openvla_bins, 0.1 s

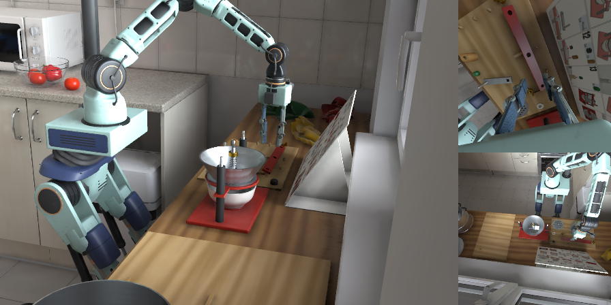R 140 -47 1755, -4 94 34, 91 18 -38, 41. Base. Camera 663, 3 -94 -34

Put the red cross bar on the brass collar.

130 132 135 130 124 126 75 128 128 128
